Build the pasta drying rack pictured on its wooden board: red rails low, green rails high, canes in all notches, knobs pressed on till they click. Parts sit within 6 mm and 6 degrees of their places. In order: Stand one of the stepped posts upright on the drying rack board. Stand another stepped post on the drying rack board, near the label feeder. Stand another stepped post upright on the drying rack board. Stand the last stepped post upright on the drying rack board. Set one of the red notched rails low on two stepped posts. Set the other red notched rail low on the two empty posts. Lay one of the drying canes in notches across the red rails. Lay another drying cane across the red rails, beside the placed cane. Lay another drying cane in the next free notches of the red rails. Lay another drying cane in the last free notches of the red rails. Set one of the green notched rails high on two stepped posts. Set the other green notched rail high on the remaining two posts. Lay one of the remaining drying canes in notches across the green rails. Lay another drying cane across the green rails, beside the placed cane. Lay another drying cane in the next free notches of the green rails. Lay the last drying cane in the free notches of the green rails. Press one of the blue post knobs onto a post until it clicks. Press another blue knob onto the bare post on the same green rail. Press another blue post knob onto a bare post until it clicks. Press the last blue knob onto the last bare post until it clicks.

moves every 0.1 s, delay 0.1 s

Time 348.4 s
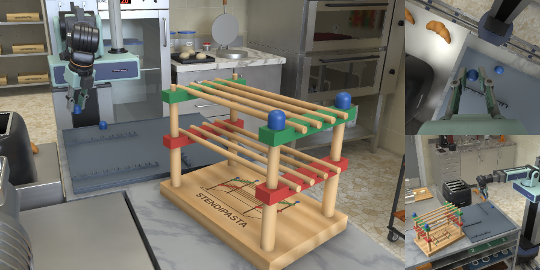C521 R403579526469592526563500578025e412527535

R546473450498481498500
R545471451498481498500
R545470452499481499500
R545469452499481499500
R545469452499481500500
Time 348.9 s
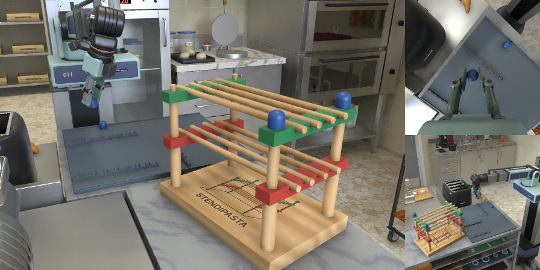C521 R422567505467593514539500592025e431517520

R545470451499482500500
R545471451499481500500
R545472451499481501500
R546472451499481501500
R546473451499481502500
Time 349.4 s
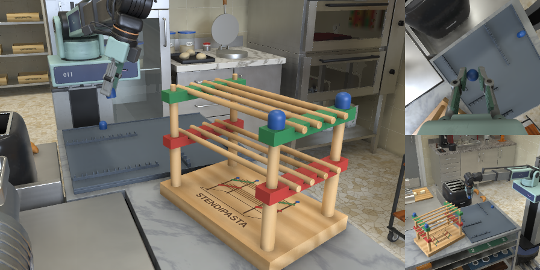C521 R441555485464593503513501599025e449506504

R546473450499481502500
R546472450499481502500
R545471451499481503500
R545470451499481503500
R545470452499482504500
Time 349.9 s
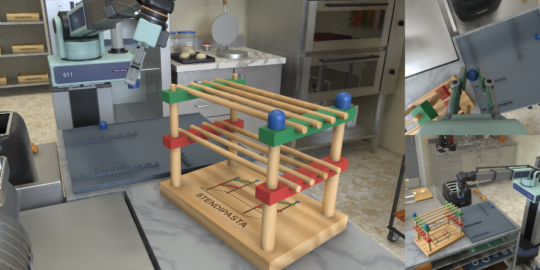C521 R460543464462592492486502599025e469496489

R545470452500482504500
R544473452500482504500
R542479454500483504500
R534493464499486504500
R524506475499490503500
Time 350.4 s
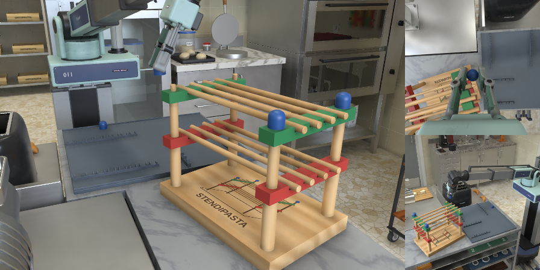C521 R478532444460590482461501592025e487486474

R512511487
hold
R501503498
hold
hold
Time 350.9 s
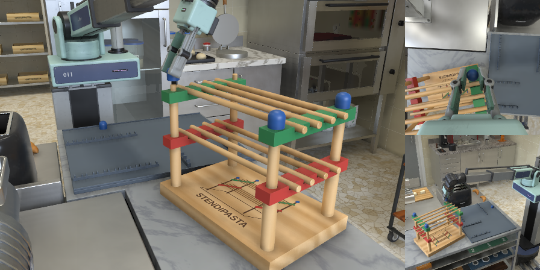C521 R485533438459589478453500588025e494488470

R500500500
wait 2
R499505500
R499510500501500501500
R499514500
R499515499
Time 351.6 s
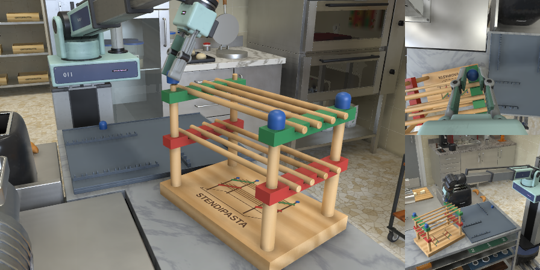C521 R484535438459589478453500588025e493489470

R499514499500500500500
R499512499
R499508500
R500505500
R500500500
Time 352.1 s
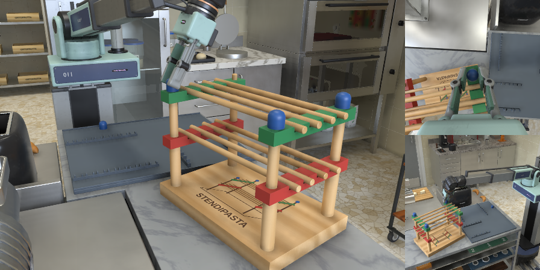C521 R484539438459588478453500588025e493493470

R501495500
R501494500
R500493500
hold
hold
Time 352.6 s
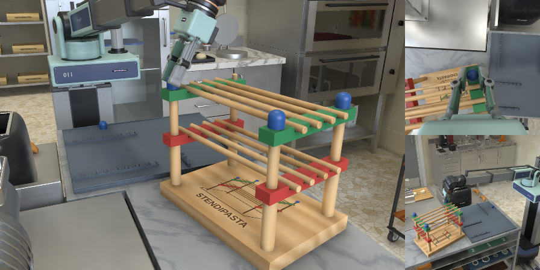C521 R484538438459589478453500588025e494492470

hold
hold
R500499500
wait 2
R500502500
R500505500
R500505500
hold
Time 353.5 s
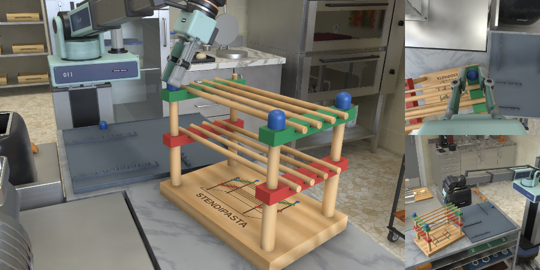C521 R484539437459589479453499588025e494492470

hold
hold
R500500501500500500517
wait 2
R500500500
hold
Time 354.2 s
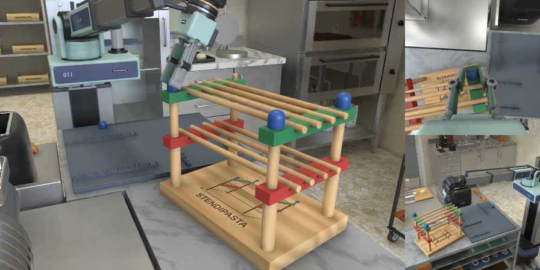C521 R484539438459589478453500588041e493493470

hold
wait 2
R500486500
R499474502
R494469509500502500500
R487477520500503500500
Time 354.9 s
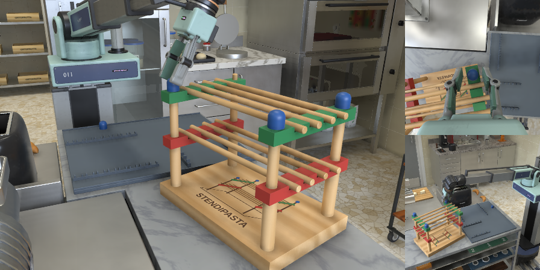C521 R484536438459589478453500588042e493490470

R479493532500505499500
R473507541500507499500
R469520548500508499500
R467527551501509500500
R465530554501509500500
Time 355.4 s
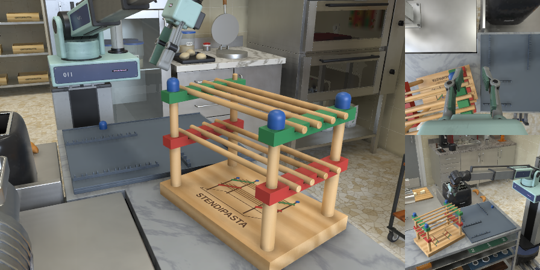C521 R476533450458589481459500591042e486488481

R465529555500509499500
R464528555500510499500
R464527556500510499500
R464527556501510500500
R464526556501510500500
